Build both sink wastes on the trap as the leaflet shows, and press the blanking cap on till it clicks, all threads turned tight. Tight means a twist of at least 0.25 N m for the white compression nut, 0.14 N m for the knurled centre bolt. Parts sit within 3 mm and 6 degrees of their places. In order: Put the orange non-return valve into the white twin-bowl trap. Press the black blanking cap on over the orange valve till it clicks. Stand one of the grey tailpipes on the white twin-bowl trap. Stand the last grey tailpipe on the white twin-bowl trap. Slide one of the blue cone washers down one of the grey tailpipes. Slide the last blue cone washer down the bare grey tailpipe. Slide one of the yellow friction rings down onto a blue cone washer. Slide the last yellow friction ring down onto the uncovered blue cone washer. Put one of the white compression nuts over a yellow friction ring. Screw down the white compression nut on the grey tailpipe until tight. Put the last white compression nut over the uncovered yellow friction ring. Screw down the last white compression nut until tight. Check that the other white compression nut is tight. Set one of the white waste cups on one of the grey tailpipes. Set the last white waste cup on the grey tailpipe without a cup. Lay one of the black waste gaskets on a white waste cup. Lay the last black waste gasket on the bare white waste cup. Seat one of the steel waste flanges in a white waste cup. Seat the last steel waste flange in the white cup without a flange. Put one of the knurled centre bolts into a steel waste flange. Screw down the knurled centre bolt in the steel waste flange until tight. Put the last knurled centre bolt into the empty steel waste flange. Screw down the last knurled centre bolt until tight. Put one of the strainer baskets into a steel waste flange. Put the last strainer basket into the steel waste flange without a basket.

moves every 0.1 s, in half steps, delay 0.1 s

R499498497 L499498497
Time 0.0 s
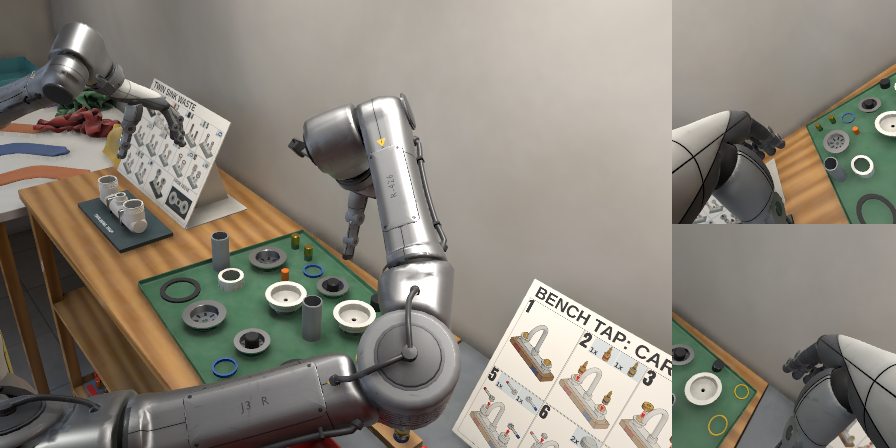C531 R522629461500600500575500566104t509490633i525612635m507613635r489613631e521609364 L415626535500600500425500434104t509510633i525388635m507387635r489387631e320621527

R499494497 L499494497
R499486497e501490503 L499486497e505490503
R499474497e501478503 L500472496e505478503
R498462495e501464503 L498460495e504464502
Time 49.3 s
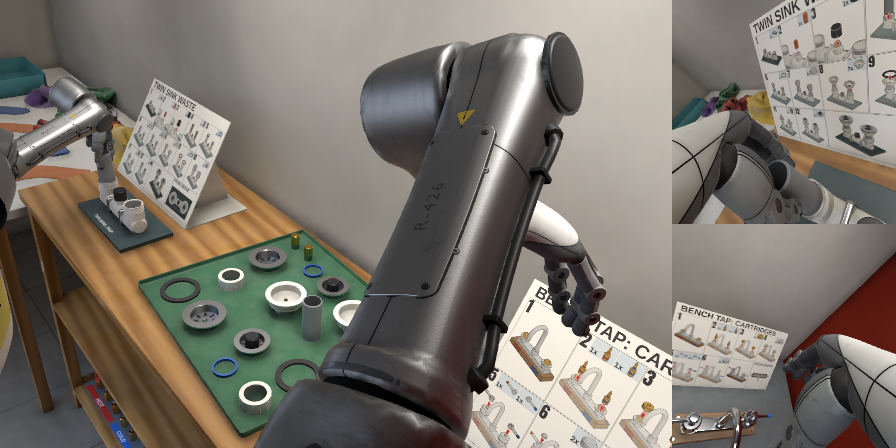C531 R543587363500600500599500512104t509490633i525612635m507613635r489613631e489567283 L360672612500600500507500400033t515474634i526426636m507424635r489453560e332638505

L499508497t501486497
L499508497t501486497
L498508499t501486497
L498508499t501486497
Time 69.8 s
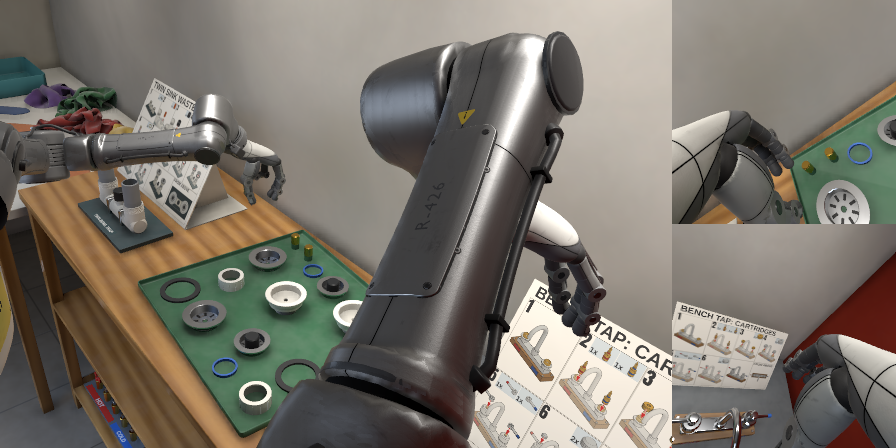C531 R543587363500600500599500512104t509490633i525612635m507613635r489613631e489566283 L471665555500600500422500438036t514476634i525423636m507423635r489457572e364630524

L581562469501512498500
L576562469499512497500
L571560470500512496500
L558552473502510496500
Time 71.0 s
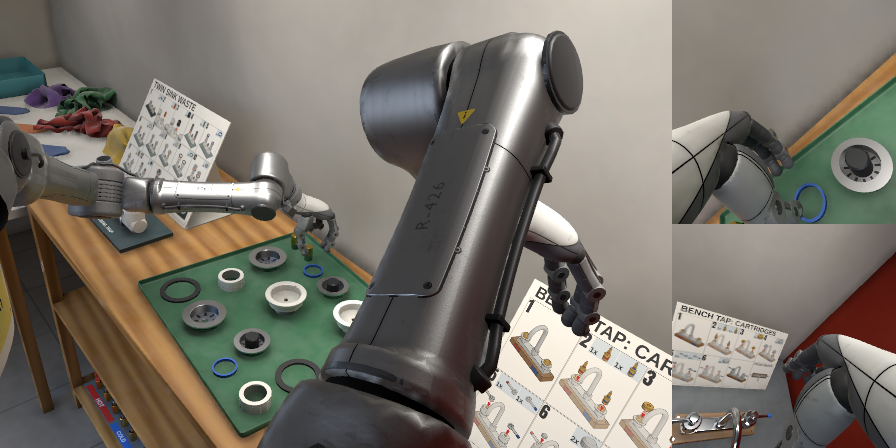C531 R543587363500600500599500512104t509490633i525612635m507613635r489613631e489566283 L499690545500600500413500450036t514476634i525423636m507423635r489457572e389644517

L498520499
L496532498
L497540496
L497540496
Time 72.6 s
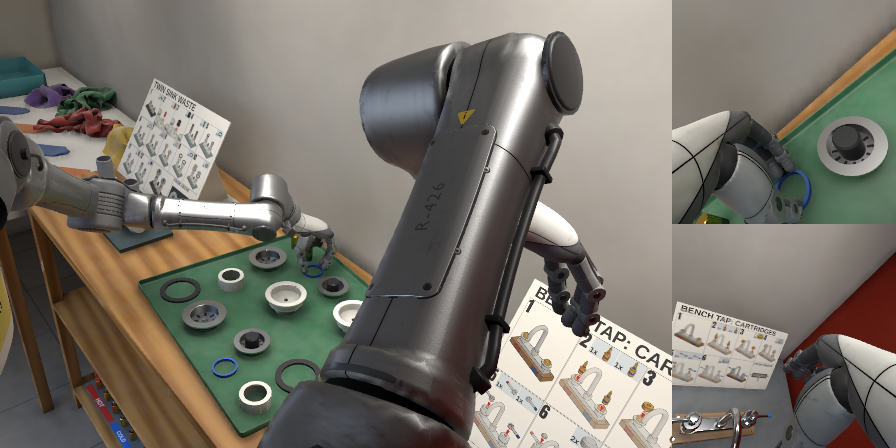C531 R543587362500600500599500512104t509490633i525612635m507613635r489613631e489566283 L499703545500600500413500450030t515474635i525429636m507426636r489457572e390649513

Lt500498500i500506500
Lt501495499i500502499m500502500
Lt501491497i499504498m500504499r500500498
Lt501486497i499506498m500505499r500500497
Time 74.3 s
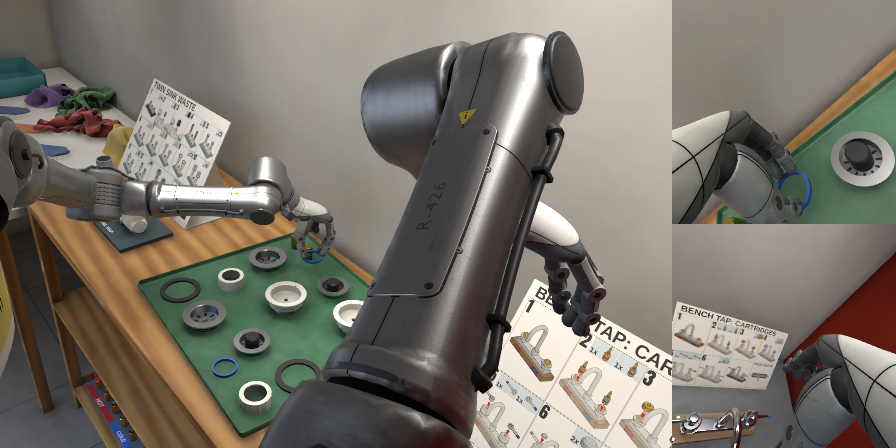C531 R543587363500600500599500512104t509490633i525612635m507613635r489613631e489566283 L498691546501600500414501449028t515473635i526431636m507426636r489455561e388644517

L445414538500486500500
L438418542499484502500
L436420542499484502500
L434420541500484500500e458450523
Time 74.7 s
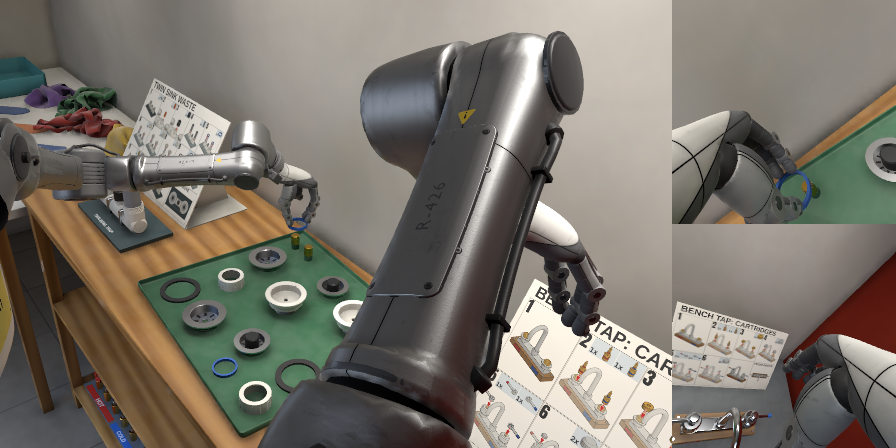C531 R543587363500600500599500512104t509490633i525612635m507613635r489613631e489566283 L487673554501600500420501441028t515473635i526431636m507426636r489454561e379636522

L431422542500482500500
L427426542499482502500
L425428541499482502500
L422432542501480503500
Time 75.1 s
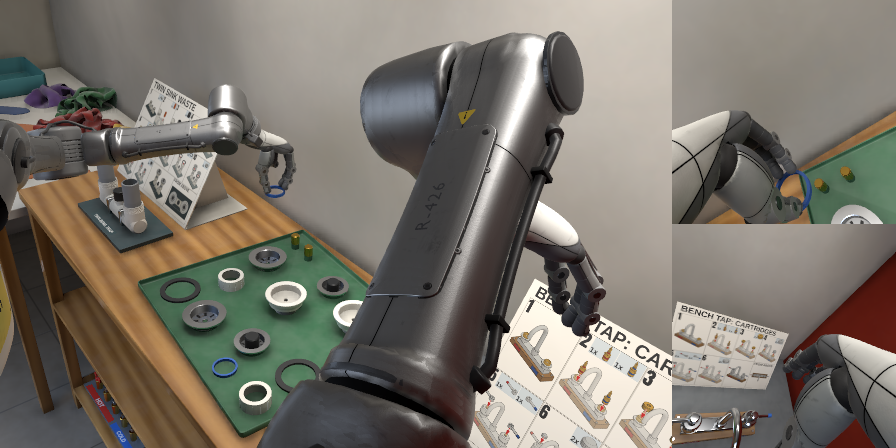C531 R543587363500600500599500512104t509490633i525612635m507613635r489613631e489566283 L473658563501600500427501431028t515473635i526431636m507426636r489454561e369627526

L420438543501478503500
L416446545499478502500
L411456547500478500500
L405470548502478501500
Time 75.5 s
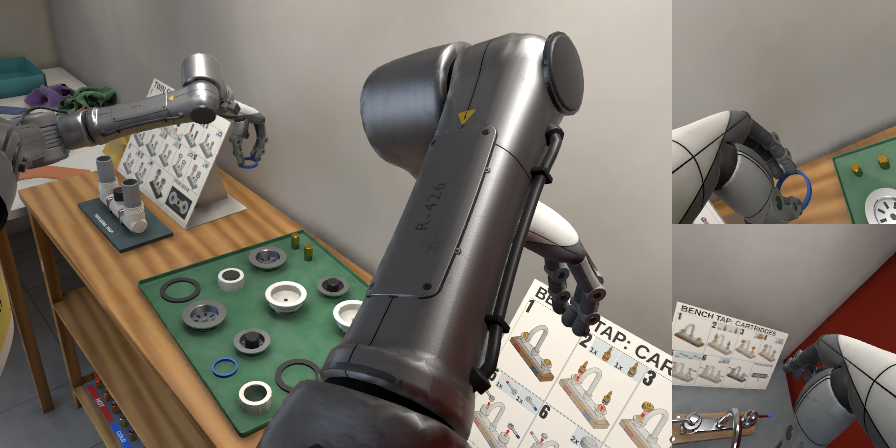C531 R543587363500600500599500512104t509490633i525612635m507613635r489613631e489566283 L457645572501600500438501421028t515473635i526431636m507426636r489454561e359621526

L402484549501476503500
L400494550499474502500
L400498550499476502500
L401504548501476503500
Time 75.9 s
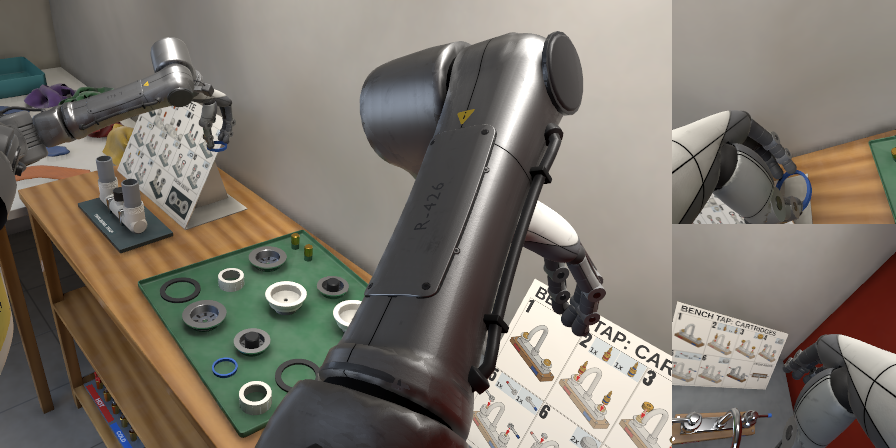C531 R543587363500600500599500512104t509490633i525612635m507613635r489613631e489566283 L438641583501600500452501412028t515473635i526431636m507426636r489454561e350622523

L402508546502476501500
L400516545502476501500e463508480
L398522545502478501500e463506480
L400526541501478503500
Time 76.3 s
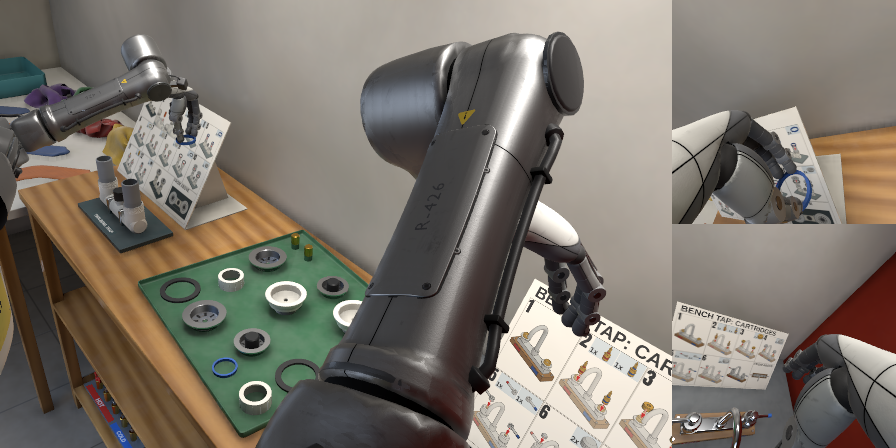C531 R543587363500600500599500512104t509490633i525612635m507613635r489613631e489567283 L417643593501600500468501405028t515473635i526431636m507426636r489454561e342624519

L400528541501478503500
L402528538500478500500
L401526535500480500500
L399526534502480501500
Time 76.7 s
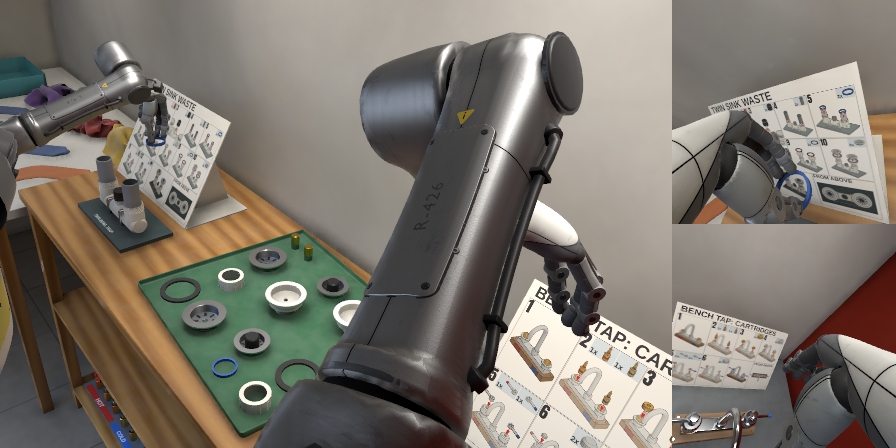C531 R543587363500600500599500512104t509490633i525612635m507613635r489613631e489567283 L397649602500600500483500401028t515473635i526431636m507426636r489454561e335626514

L399526531502480501500
L401526528502480501500
L407524524502482501500e480500487
L419524519502486501500
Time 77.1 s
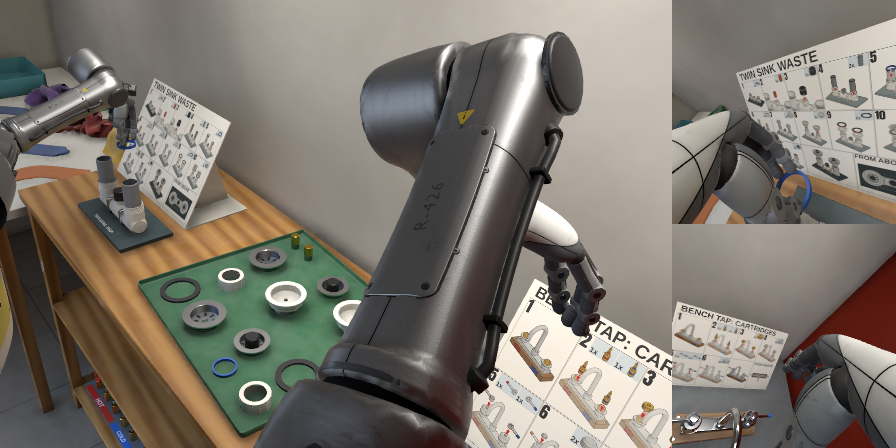C531 R543587363500600500599500512104t509490633i525612635m507613635r489613631e489567283 L376655609501600500497500400028t515473635i526431636m507426636r489454561e330628510

L433522514502488501500
L458522506502492501500
L478522502502496501500
hold
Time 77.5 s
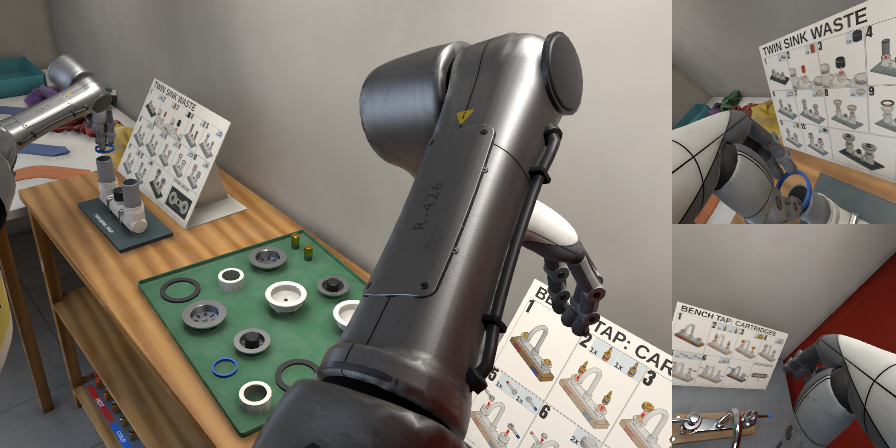C531 R543587363500600500599500512104t509490633i525612635m507613635r489613631e489567283 L362660613500600500506500400028t515473635i526431636m507426636r489454561e327628508

hold
L499498497
hold
hold
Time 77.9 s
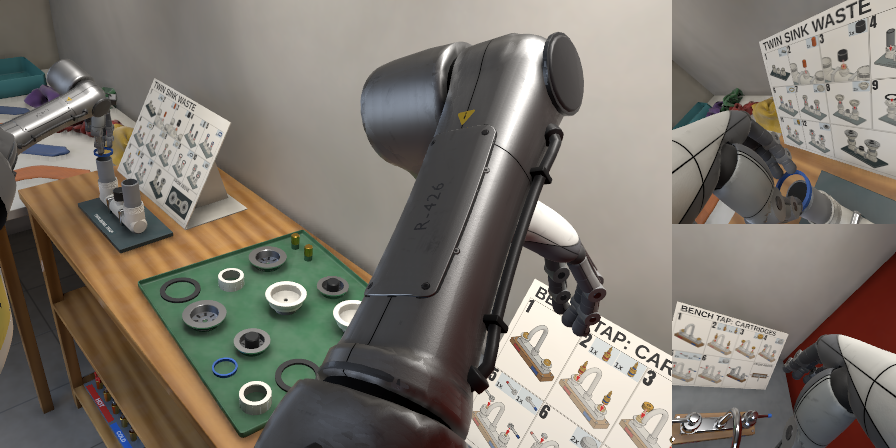C531 R543587363500600500599500512104t509490633i525612635m507613635r489613631e489567283 L361662613500600501506501400028t515473635i526431636m507426636r489454561e327629507

L496500498
L496502498
L496506498
L496506498
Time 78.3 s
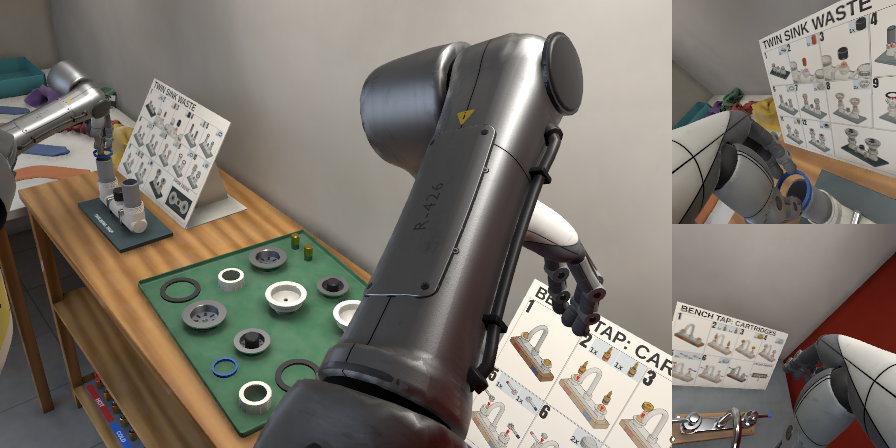C531 R543587363500600500599500512104t509490633i525612635m507613635r489613631e489567283 L361663613500600501506501400028t515473635i526431636m507426636r489454561e327630507

L496508498
L499508497
L499508497
L497508496
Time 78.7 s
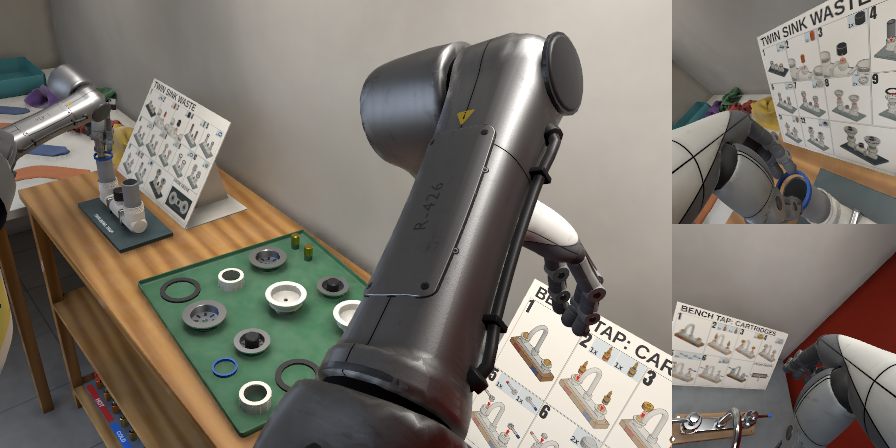C531 R543587363500600500599500512104t509490633i525612635m507613635r489613631e489567283 L361665613500600501506501400028t515473635i526431636m507426636r489454561e328631507

L497508496
L497508496
L498508499
L498506499
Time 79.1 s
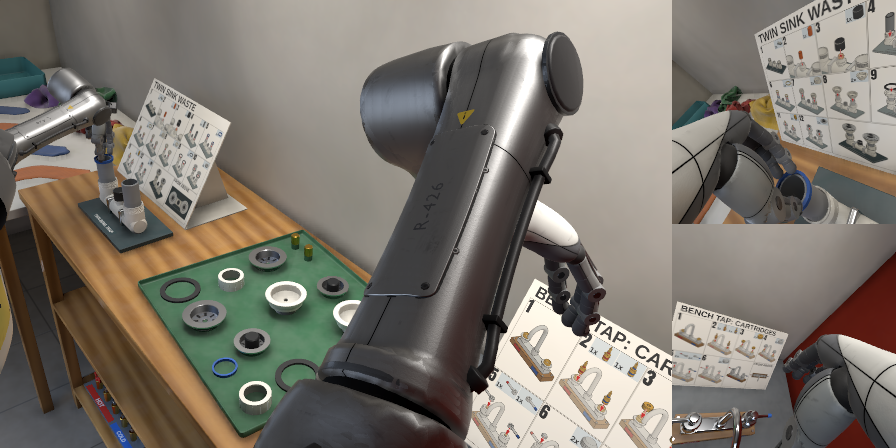C531 R543587363500600500599500512104t509490633i525612635m507613635r489613631e489567283 L361667613500600501506501400028t515473635i526431636m507426636r489454561e328632506

hold
L497500496
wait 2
Lt501487497m500505498r500499500
Lt501492498i499501499m500502499r500500502
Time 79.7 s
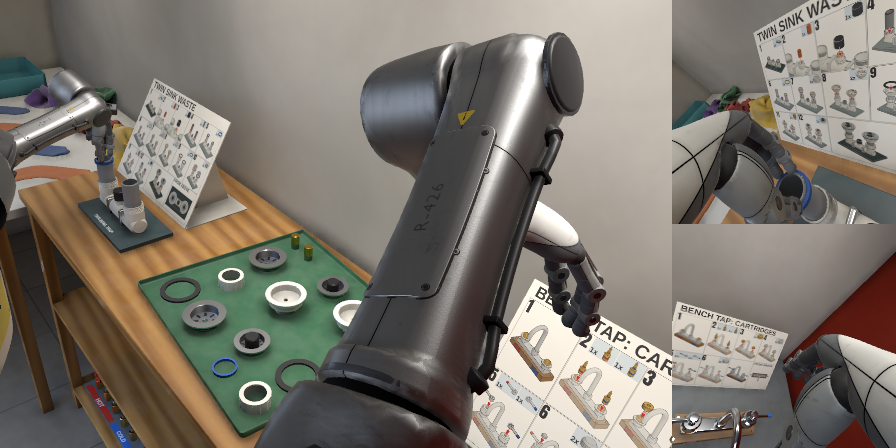C531 R543587363500600500599500512104t509490633i525612635m507613635r489613631e489567283 L361668613500600501506501400028t515473635i526431636m507426636r489454561e328632506

Lt500501499i500493500m500496499r500501506
Lt499508500i500487500m500492500r500504508
Lt498510500i500487500m500492500r500503508
Lt498509500i500492500r500501505
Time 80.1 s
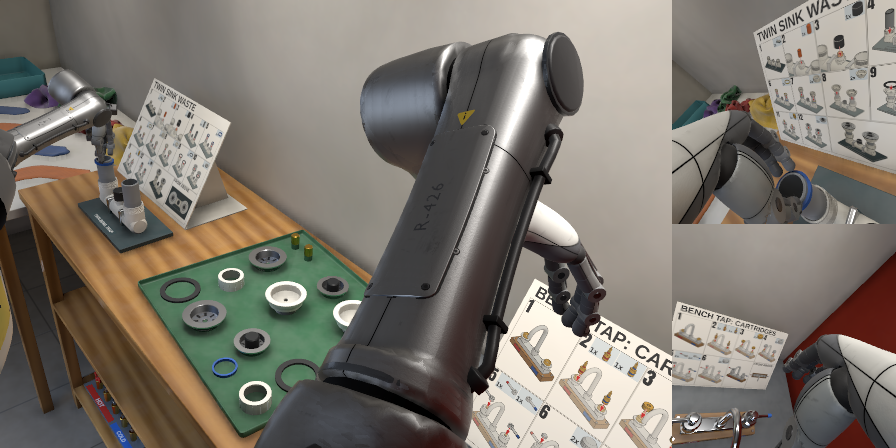C531 R543587363500600500599500512104t509490633i525612635m507613635r489613631e489567283 L361668613500600501506501400034t515474634i526425636m507423635r489456566e328632506

Lt499504500m500498500
Lt500500499
Lt500499500
hold
hold
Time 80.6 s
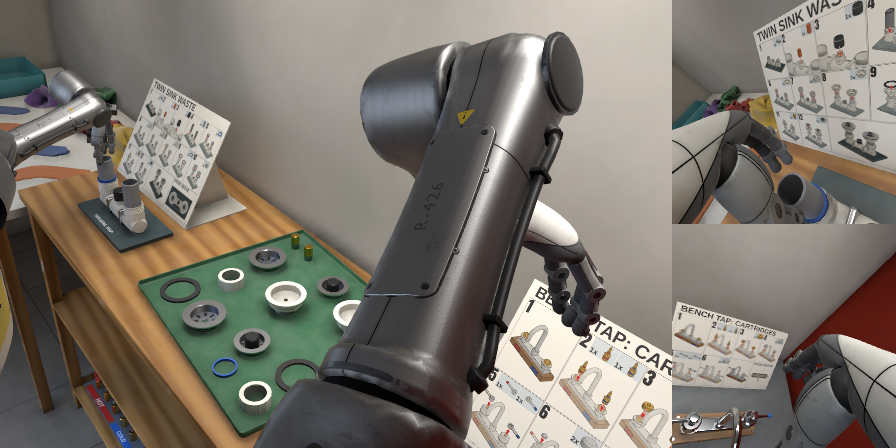C531 R543587363500600500599500512104t509490633i525612635m507613635r489613631e489567283 L361668613500600501506501400048t513481634i526417636m507417635r489457571e328632506

L498486499
L501472498t500498500i500502500m500502500
L519462494500506500500t501495500i500505500m500505500
L541460488500514500500i500505500m500505500
L566460484500524500500t500493499i499503499m500503499
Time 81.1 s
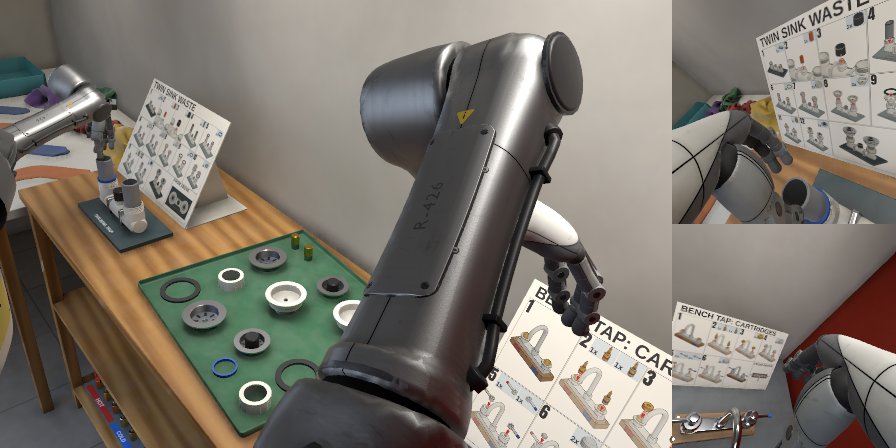C531 R543587363500600500599500512104t509490633i525612635m507613635r489613631e489567283 L362664613500600501505501400044t514479634i526419636m507419635r489457571e328630507

L582462479500530500500t500499500i500501500m500501500
L590466474500534500500t500497500i500502500m500502500
L594470470498536499500t500490498i500506499m500506499r500499498e513480518
L593472467498538499500t500499500i500501500m500501500r500500501
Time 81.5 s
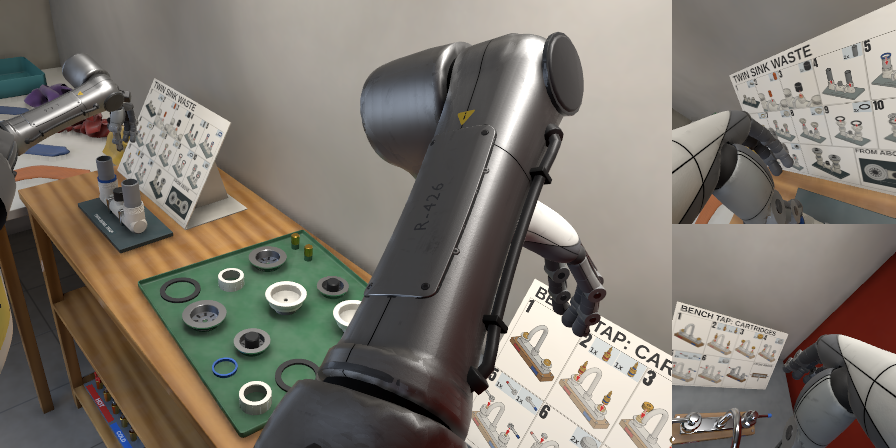C531 R543587363500600500599500512104t509490633i525612635m507613635r489613631e489567283 L379656609499600501485501401036t514475634i526422635m507423635r489457571e330628510

L591470463498538499500t499503500m500498500r500500501
L590470460499536497500i500497501
L589470458499536497500
L587470454499536497500
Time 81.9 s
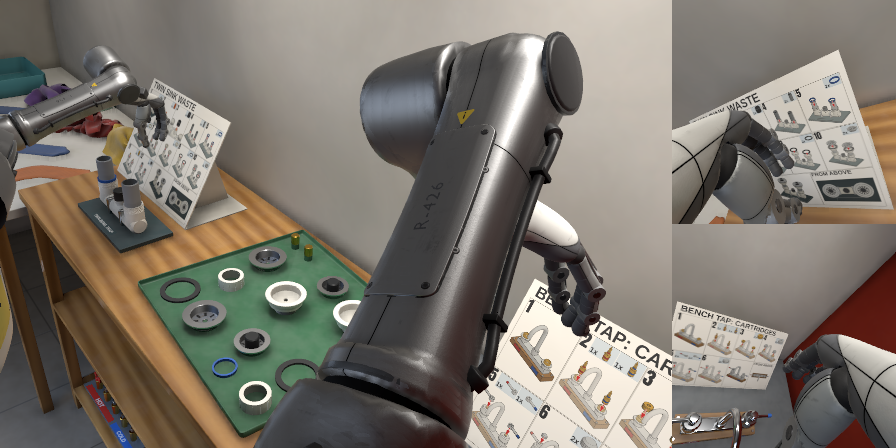C531 R543587363500600500599500512104t509490633i525612635m507613635r489613631e489567283 L398651602500600501459500409035t515474634i526424635m507423635r489457572e333624513

L584470450498538499500
L579472447500538500500
L575474446501536498500
L575476443499536497500
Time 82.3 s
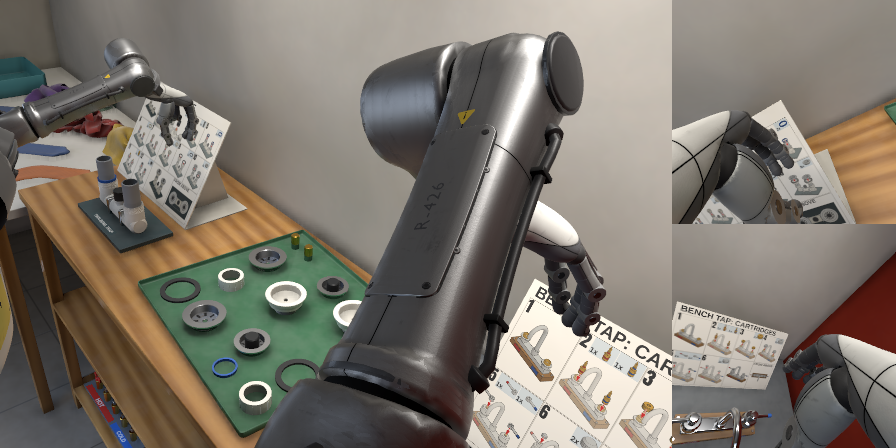C531 R543587363500600500599500512104t509490633i525612635m507613635r489613631e489566283 L416645592499600501436500423036t514475634i526423636m507423635r489457572e337621517

L574482440498538499500
L569492437498538499500
L566502434498536499500
L563512432499536497500
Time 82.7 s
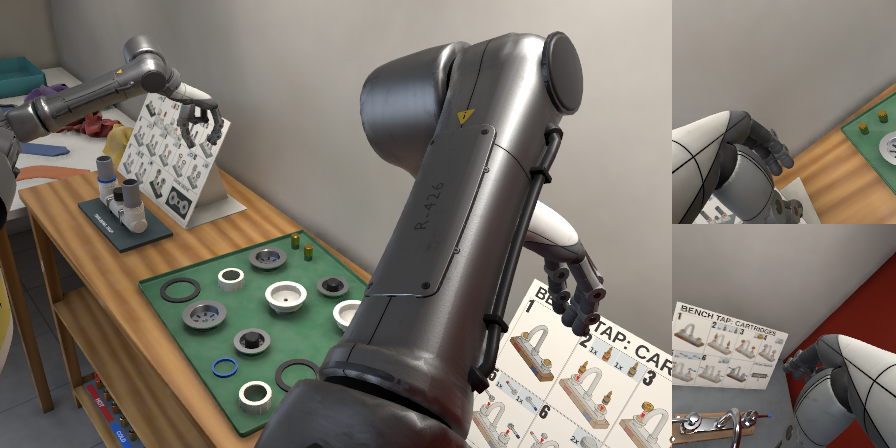C531 R543587363500600500599500512104t509490633i525612635m507613635r489613631e489566283 L432642580500600501418500442036t514475634i526423636m507423635r489457572e341619520

L561518431499536497500
L556524428498536499500
L552526426498538499500
L548528424498538499500
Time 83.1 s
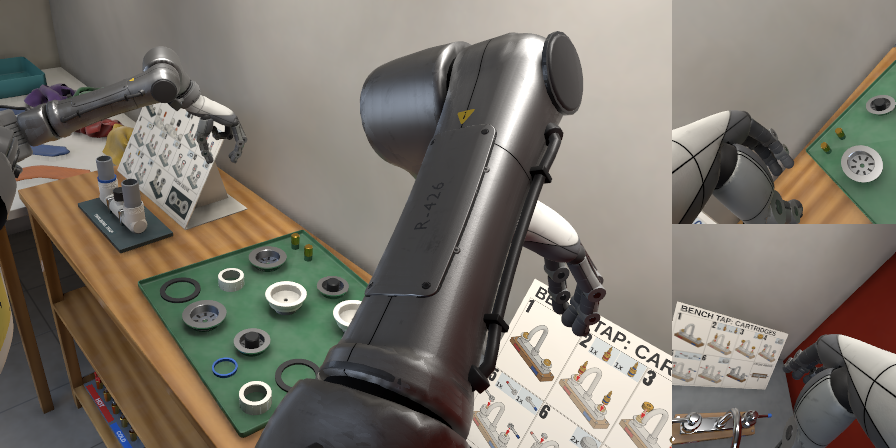C531 R543587363500600500599500512104t509490633i525612635m507613635r489613631e489566283 L445647566500600501406500465036t514475634i526423636m507423635r489457572e345620522

L544528424499536497500
L539530421499536497500
L535530419498536499500
L532528417498536499500
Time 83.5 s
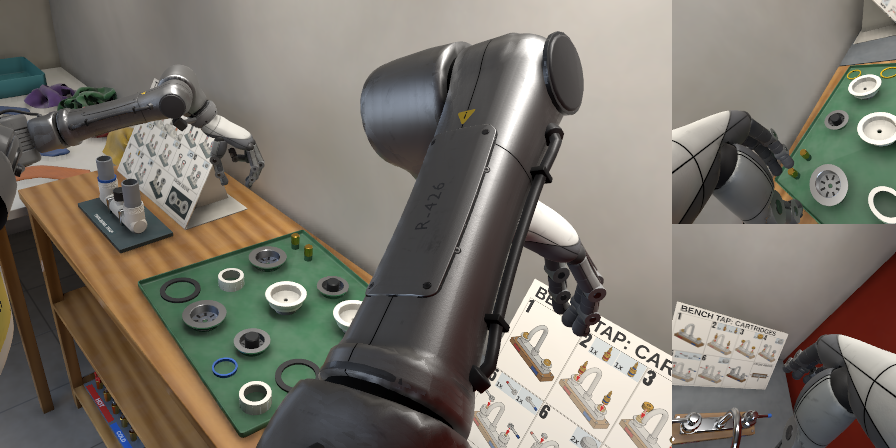C531 R543587363500600500599500512104t509490633i525612635m507613635r489613631e489566283 L455653551500600501400500491036t514475634i526423636m507423635r489457572e349623522

L529528418498538499500
L525530418498538499500
L521528416498536499500
L515528415498536499500
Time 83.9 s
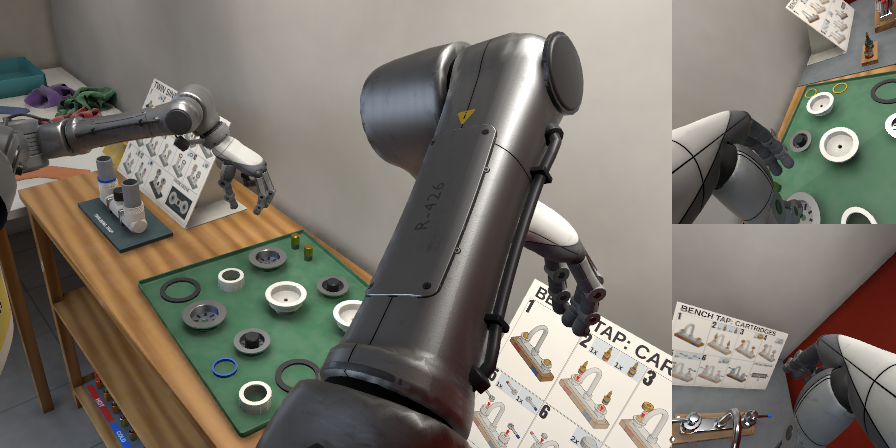C531 R543587363500600500599500512104t509490633i525612635m507613635r489613631e489566283 L462659534500600500402500518036t514475634i526423636m507423635r489457572e353624523

L512528415498536499500
L507530417498536499500
L503530415498536499500
L500528418498536499500
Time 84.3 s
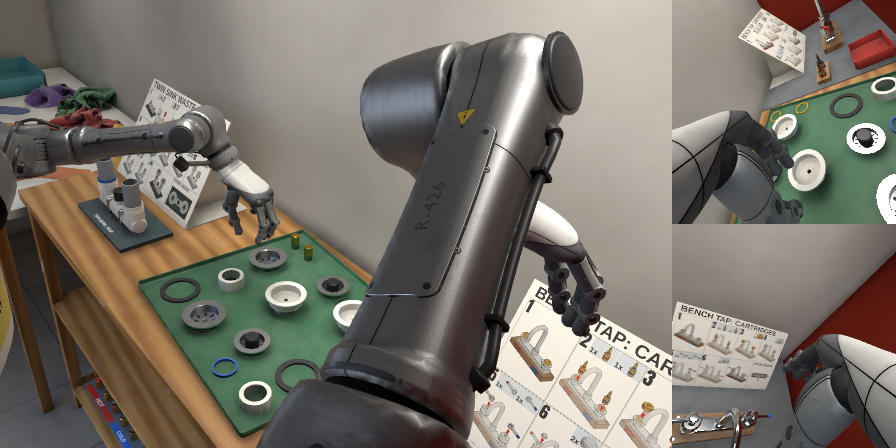C531 R543587363500600500599500512104t509490633i525612635m507613635r489613631e489566283 L465666516500600500410500543036t514475634i526423636m507423635r489457572e356626523

L497528418500536500500
L491528420500536500500
L487528420498536499500
L483528422498538499500
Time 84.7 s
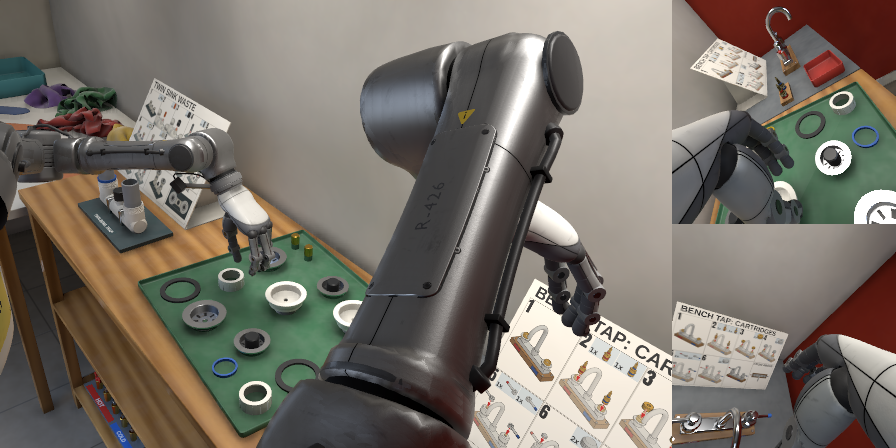C531 R543587363500600500599500512104t509490633i525612635m507613635r489613631e489566283 L464673500500600500424500565036t514475634i526423636m507423635r489457572e360629523

L480528423498538499500
L477528426498536499500
L473528428500536500500
L471530432500534500500
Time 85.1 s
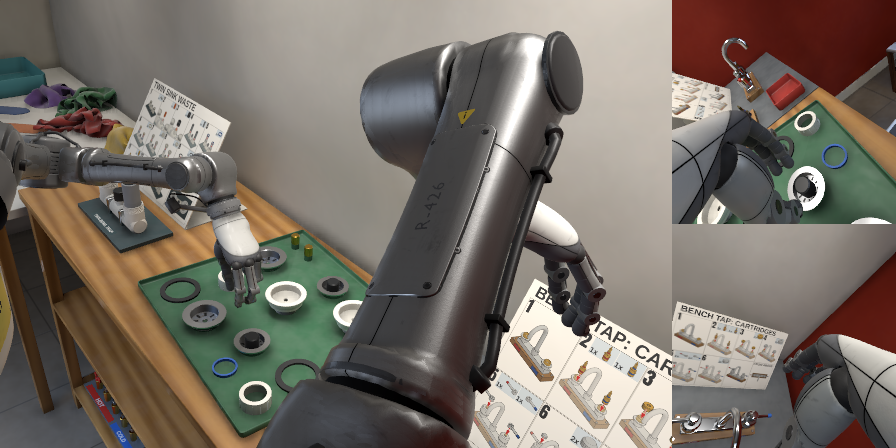C531 R543587363500600500599500512104t509490633i525612635m507613635r489613631e489566283 L461679484501600500445501583036t514475634i526423636m507423635r489457572e363632523

L471530436500532500500
L473526444497530501500
L477522455497524501500
L484522471500514500500
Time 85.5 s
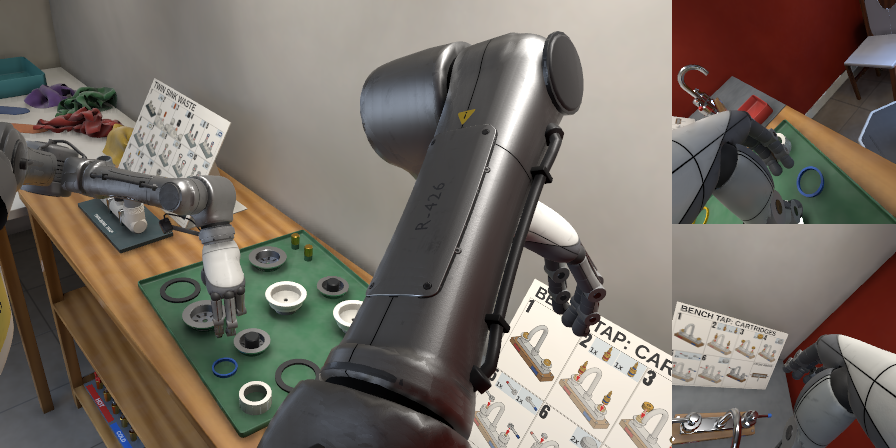C531 R543587363500600500599500512104t509490633i525612635m507613635r489613631e489566283 L455686471500600500466500594036t514475634i526423636m507423635r489457572e366635522

L490524485500508500500
L494516494
hold
hold
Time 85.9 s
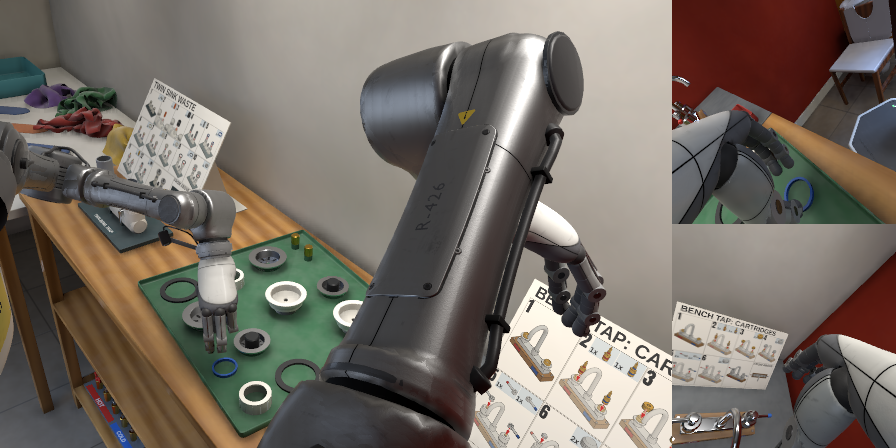C531 R543587363500600500599500512104t509490633i525612635m507613635r489613631e489566283 L453690467500600499473501596036t514475634i526423636m507423635r489457572e367637520

hold
L507498492500498500500
L515496485500494500500
L520496481500494500500
L519496483500494500500
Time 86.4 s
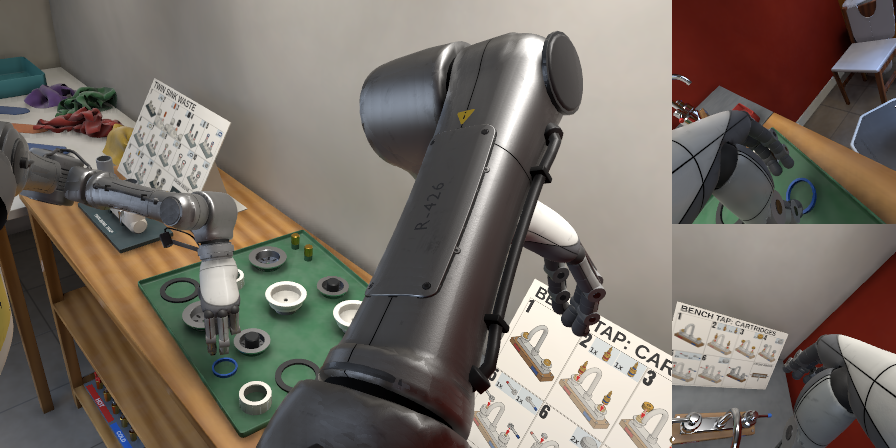C531 R543587363500600500599500512104t509490633i525612635m507613635r489613631e489566283 L455690466500600499472501596036t514475634i526423636m507423635r489457572e368638520

L510498490
L501498494
hold
hold
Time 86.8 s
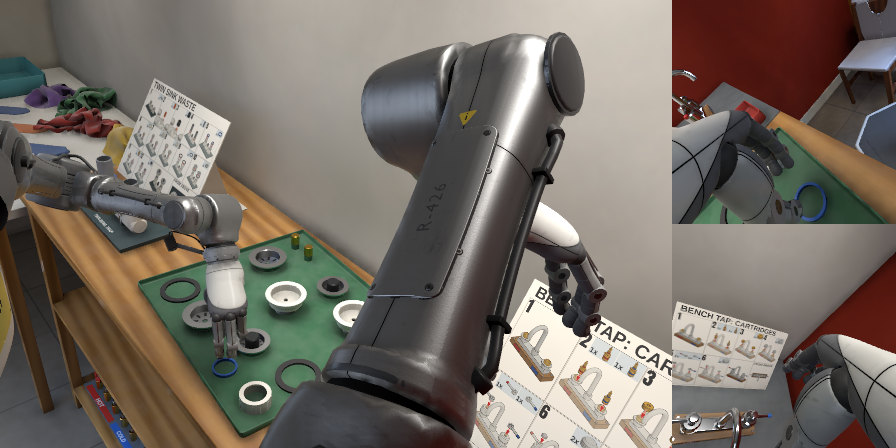C531 R543587363500600500599500512104t509490633i525612635m507613635r489613631e489566283 L457690464500600499469501595036t514475634i526423636m507423635r489457572e371640519

hold
hold
L498510499
L498522499e501520489
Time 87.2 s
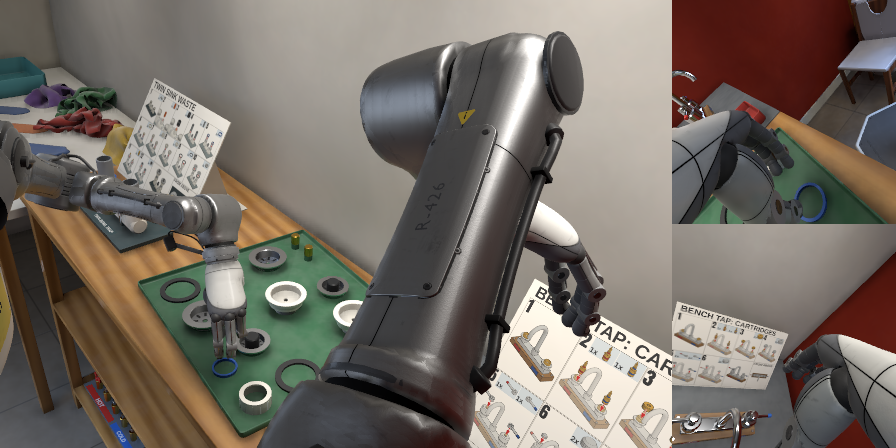C531 R543587363500600500599500512104t509490633i525612635m507613635r489613631e489566283 L457690464500600499469501595036t514475634i526423636m507423635r489457572e371640519

L498536499
L499540497
L499540497
L498534499
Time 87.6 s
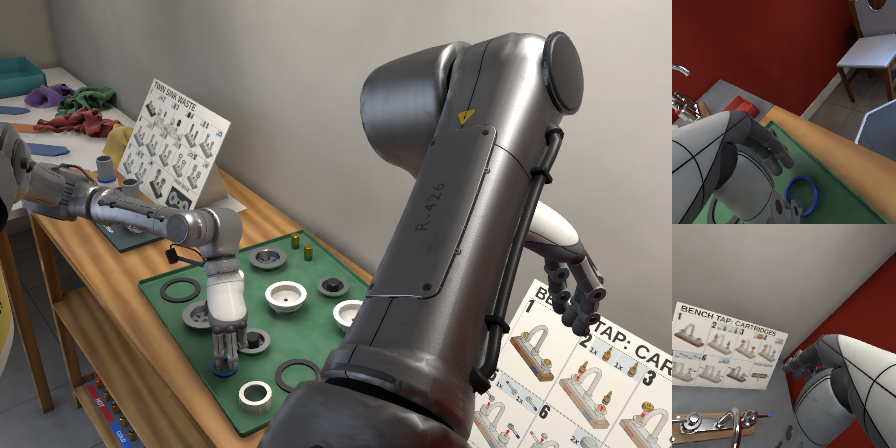C531 R543587363500600500599500512104t509490633i525612635m507613635r489613631e489567283 L457698463500600499469501595036t514475634i526423636m507423635r489457572e370644517

L498524499
L497514496
L498506499
L498504499
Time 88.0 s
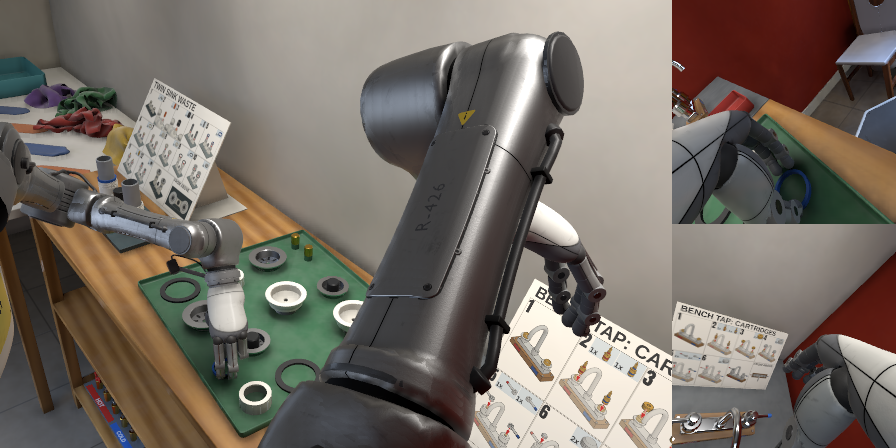C531 R543587363500600500599500512104t509490633i525612635m507613635r489613631e489567283 L457703463500600499469501595036t514475634i526423636m507423635r489457572e370647515

hold
hold
Lt500501501
Lt500498501i500504500m500503501
Lt501496501i500506500m500504501
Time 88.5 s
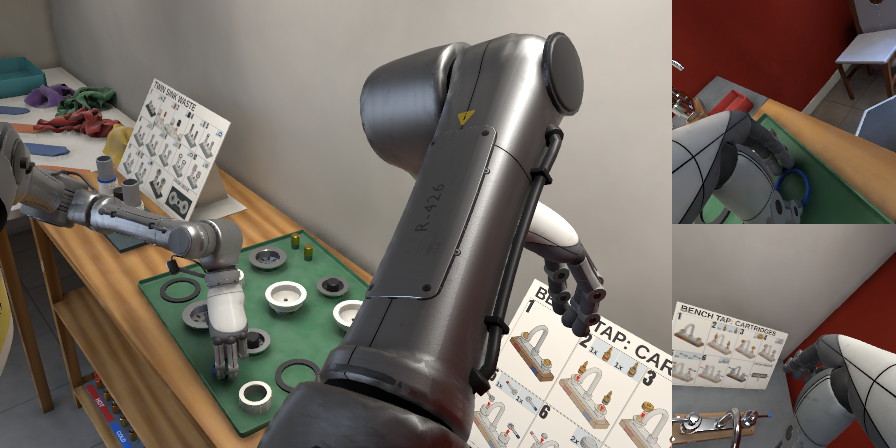C531 R543587362500600500599500512104t509490633i525612635m507613635r489613631e489567283 L457703463500600499469501595036t514475634i526423636m507423635r489457572e370647515

Lt501495500m500505500
L498502499500500500500t501494500i500506500m500500499
Lt501494500i500506500
Lt500499500i500506500
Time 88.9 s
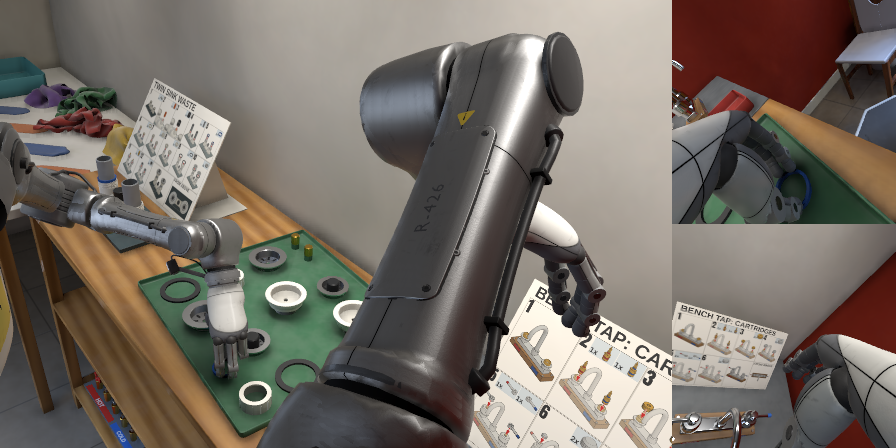C531 R543587362500600500599500512104t509490633i525612635m507613635r489613631e489567283 L458703463500600500469500595029t515473635i526429636m507425635r489457572e370647515

Li500507499
Lt501495499i499503499m500501500
Lt501489498i499505498m500503499r500500498
Lt502485497i498506498m500505499r500500497
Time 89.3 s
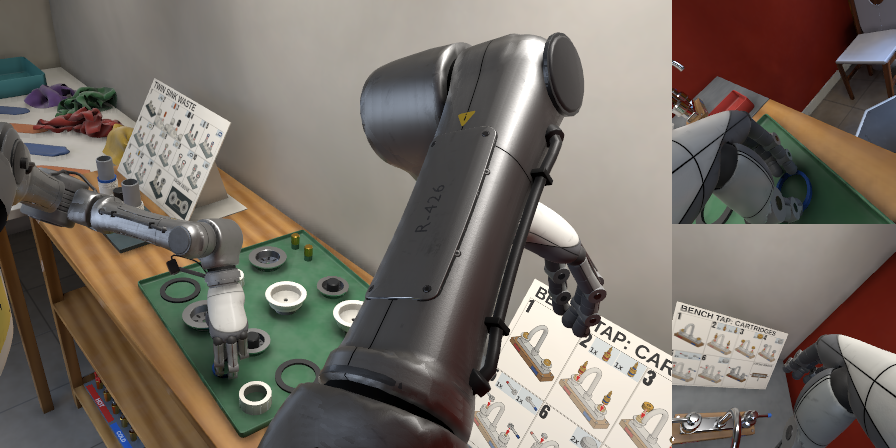C531 R543587362500600500599500512104t509490633i525612635m507613635r489613631e489567283 L458703463500600499469501595029t515473635i526432636m507425635r489457572e370647515

L497504501t501486497r500500497
Lt501486497r500500497
Lt501487497i499507498r500500497
hold
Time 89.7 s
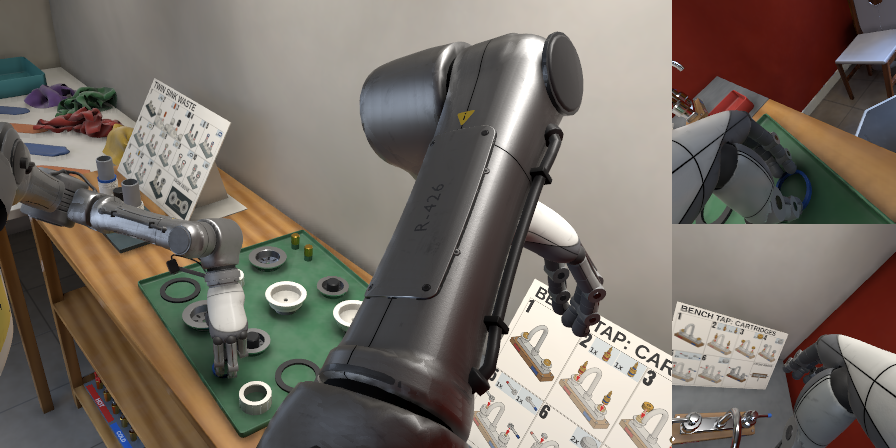C531 R543587362500600500599500512104t509490633i525612635m507613635r489613631e489567283 L458703463500600499469501595028t515472635i526431636m507426635r489457568e370647515

Lt501487497r500500497
L498498499
L498486499t501487497r500499497
L499468502500498500500
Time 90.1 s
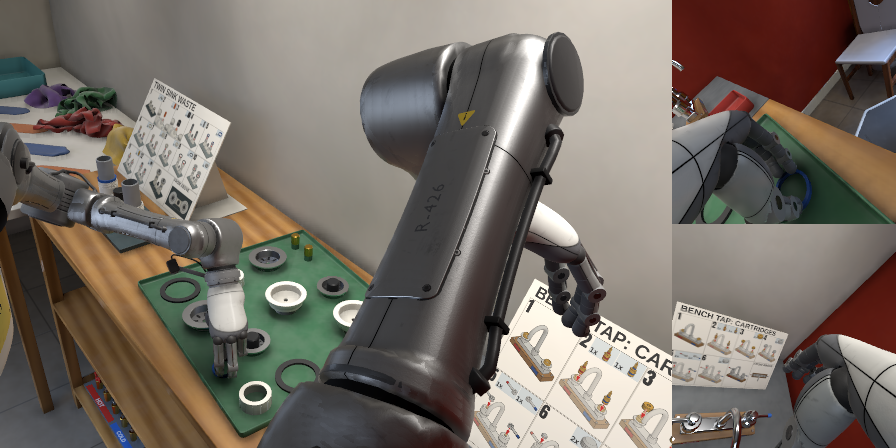C531 R543587362500600500599500512104t509490633i525612635m507613635r489613631e489567283 L457702463500600499469501595028t515472635i526431636m507426635r489456564e370646515

L501448507501496498500t501490497i499506498m500502499r500499498
L506438522500490500500r500499498
L515436543500480500500t501490498e498472517
L523446563500470500500t501489498m500503499r500499499
